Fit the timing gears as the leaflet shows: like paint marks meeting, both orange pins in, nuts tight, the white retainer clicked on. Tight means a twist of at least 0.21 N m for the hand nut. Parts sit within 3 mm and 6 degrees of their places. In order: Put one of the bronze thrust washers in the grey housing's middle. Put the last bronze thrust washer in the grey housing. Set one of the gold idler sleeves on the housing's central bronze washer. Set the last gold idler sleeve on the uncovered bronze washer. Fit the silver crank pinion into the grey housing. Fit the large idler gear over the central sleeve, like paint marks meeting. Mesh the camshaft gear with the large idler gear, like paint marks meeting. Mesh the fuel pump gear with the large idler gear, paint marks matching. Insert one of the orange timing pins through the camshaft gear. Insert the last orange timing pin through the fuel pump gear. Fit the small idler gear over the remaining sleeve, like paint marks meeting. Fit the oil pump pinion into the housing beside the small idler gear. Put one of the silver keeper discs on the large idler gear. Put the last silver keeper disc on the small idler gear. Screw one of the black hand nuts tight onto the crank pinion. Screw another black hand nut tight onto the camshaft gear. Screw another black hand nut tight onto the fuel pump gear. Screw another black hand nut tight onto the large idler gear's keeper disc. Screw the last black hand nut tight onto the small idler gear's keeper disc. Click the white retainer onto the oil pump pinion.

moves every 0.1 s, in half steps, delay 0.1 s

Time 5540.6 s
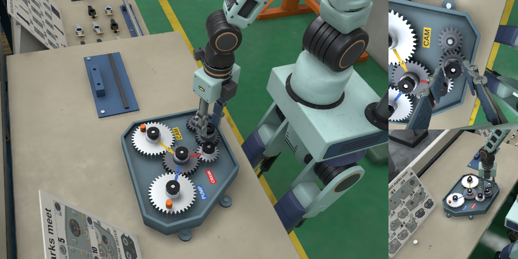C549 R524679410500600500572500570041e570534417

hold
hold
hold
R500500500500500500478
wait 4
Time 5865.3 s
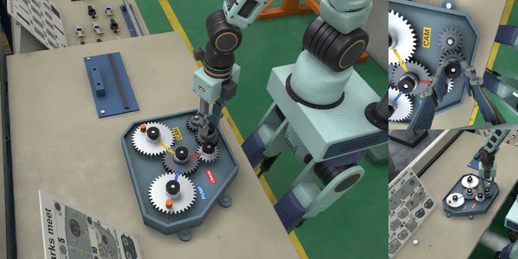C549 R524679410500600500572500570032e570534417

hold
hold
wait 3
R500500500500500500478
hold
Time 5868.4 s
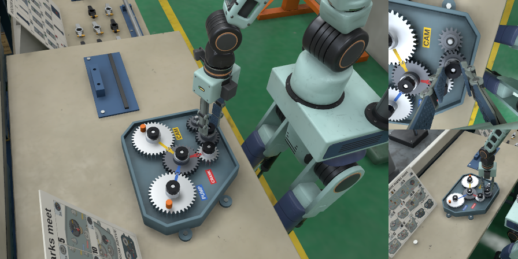C549 R524679410500600500572500570031e570534417

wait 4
R500500500500500500515
R500500500500500500509
hold
hold
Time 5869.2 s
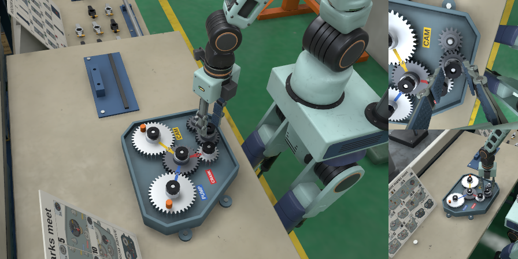C549 R524679410500600500572500570040e570534417

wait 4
R500500500500500500478
hold
hold
hold
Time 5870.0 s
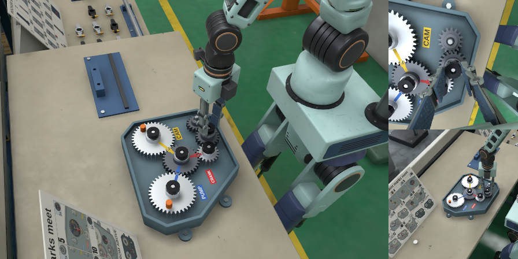C549 R524679410500600500572500570032e570534417

hold
hold
hold
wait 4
R500500500500500500515
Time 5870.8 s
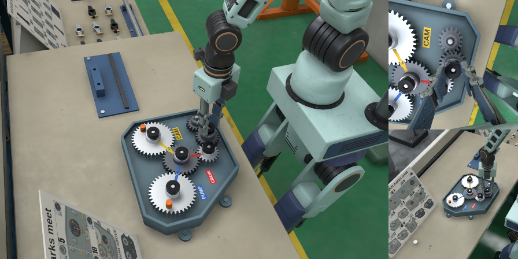C549 R524679410500600500572500570031e570534417

R500500500500500500509
hold
hold
hold
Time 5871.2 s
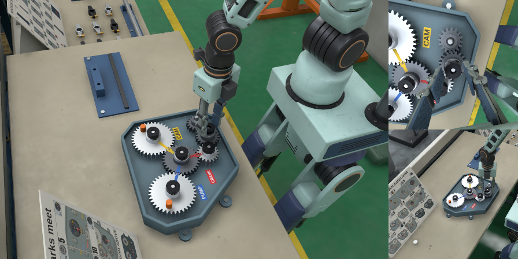C549 R524679410500600500572500570040e570534417

hold
hold
hold
R500500500500500500478
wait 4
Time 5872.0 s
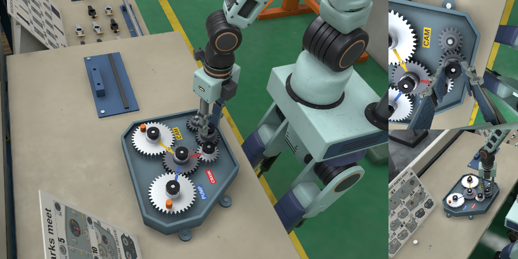C549 R524679410500600500572500570032e570534417

hold
hold
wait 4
R500500500500500500515
R500500500500500500509
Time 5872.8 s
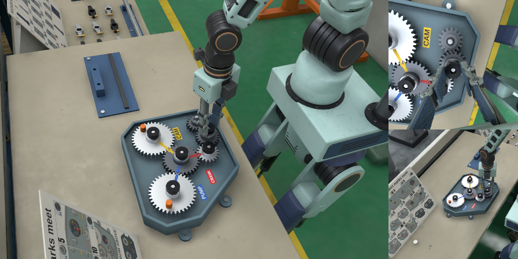C549 R524679410500600500572500570031e570534417

hold
hold
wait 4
R500500500500500500478
hold
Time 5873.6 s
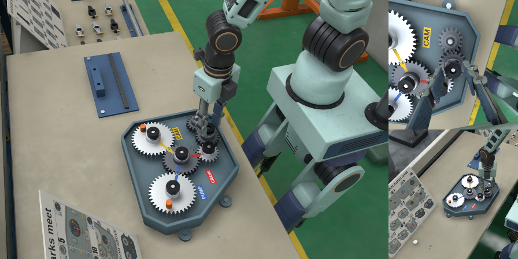C549 R524679410500600500572500570041e570534417

hold
hold
hold
hold
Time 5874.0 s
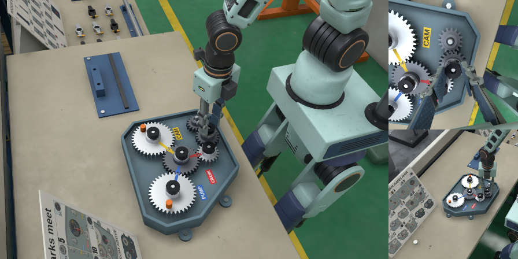C549 R524679410500600500572500570032e570534417

hold
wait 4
R500500500500500500514
R500500500500500500509
hold
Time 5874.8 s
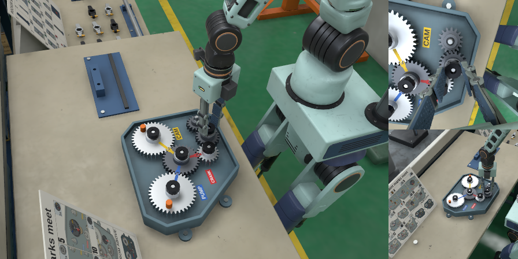C549 R524679410500600500572500570036e570534417

hold
hold
hold
hold
hold
R500500500500500500478
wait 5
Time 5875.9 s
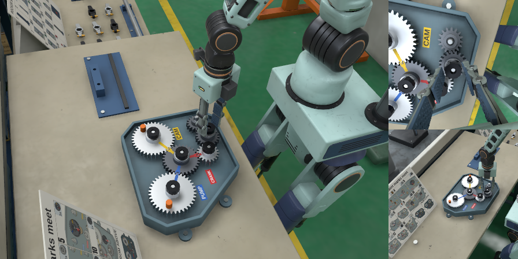C549 R524679410500600500572500570035e570534417

hold
hold
hold
hold
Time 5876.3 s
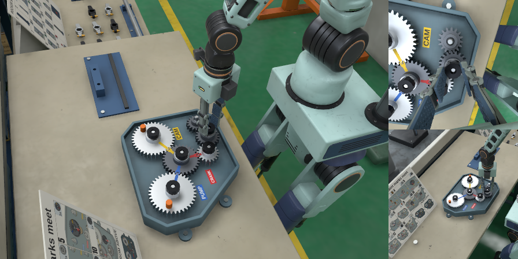C549 R524679410500600500572500570031e570534417

hold
hold
hold
R500500500500500500515
R500500500500500500509
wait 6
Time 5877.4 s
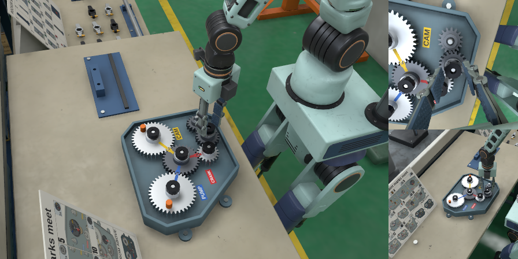C549 R524679410500600500572500570041e570534417

hold
hold
hold
hold
R500500500500500500478
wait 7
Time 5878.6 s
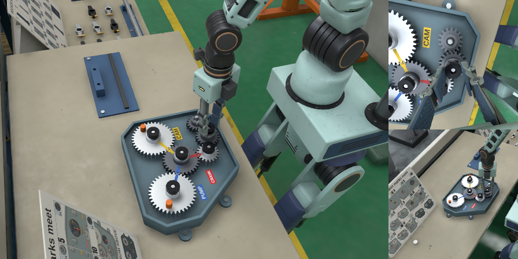C549 R524679410500600500572500570032e570534417

hold
hold
hold
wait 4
R500500500500500500515
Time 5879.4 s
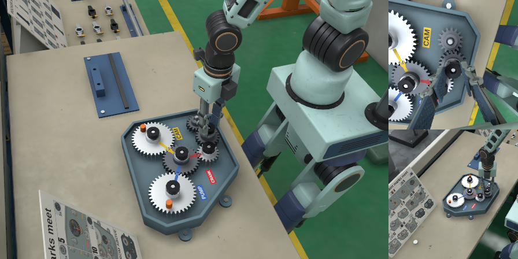C549 R524679410500600500572500570031e570534417

R500500500500500500509
hold
hold
hold
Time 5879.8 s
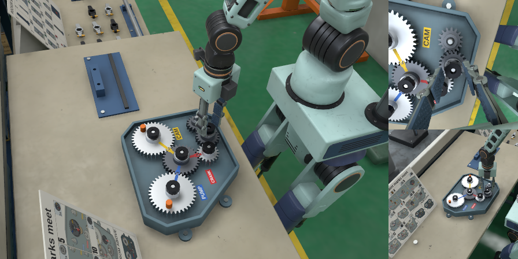C549 R524679410500600500572500570041e570534417

hold
hold
hold
R500500500500500500478
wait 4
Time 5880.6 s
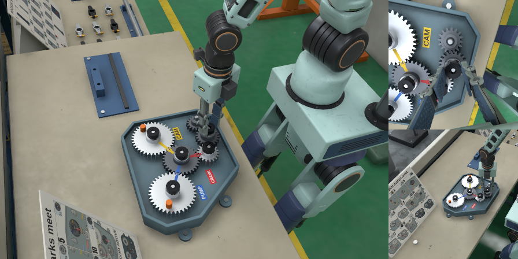C549 R524679410500600500572500570032e570534417

hold
hold
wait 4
R500500500500500500514
R500500500500500500509
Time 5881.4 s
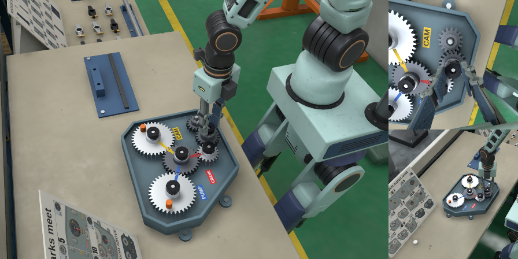C549 R524679410500600500572500570031e570534417

hold
hold
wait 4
R500500500500500500478
hold
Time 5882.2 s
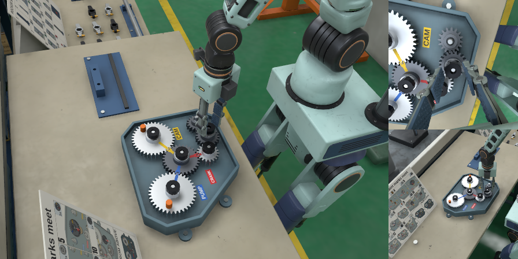C549 R524679410500600500572500570041e570534417

hold
hold
hold
hold
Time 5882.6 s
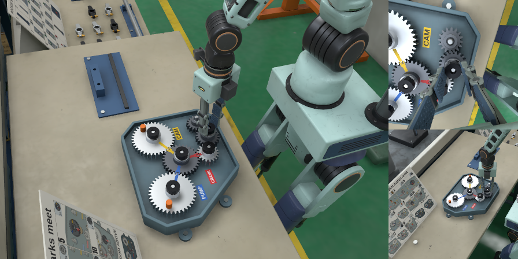C549 R524679410500600500572500570032e570534417

hold
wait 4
R500500500500500500515
R500500500500500500509
hold
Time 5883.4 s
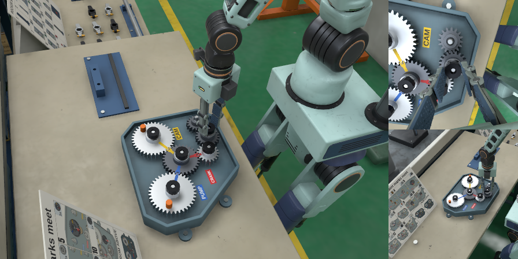C549 R524679410500600500572500570036e570534417

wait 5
R500500500500500500478
hold
hold
hold
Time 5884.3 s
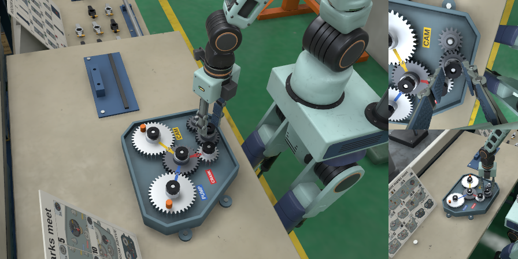C549 R524679410500600500572500570034e570534417

hold
hold
hold
hold
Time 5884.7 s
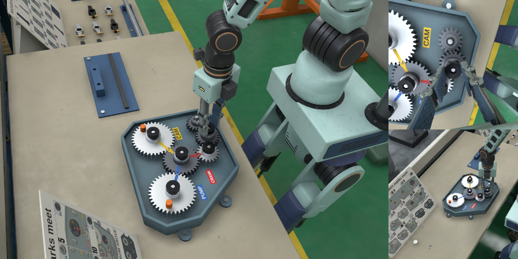C549 R524679410500600500572500570031e570534417

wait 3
R500500500500500500514
R500500500500500500509
hold
hold
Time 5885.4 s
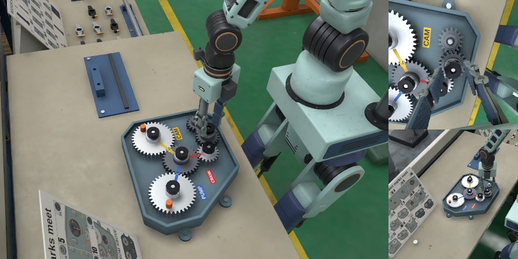C549 R524679410500600500572500570041e570534417

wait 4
R500500500500500500478
hold
hold
hold
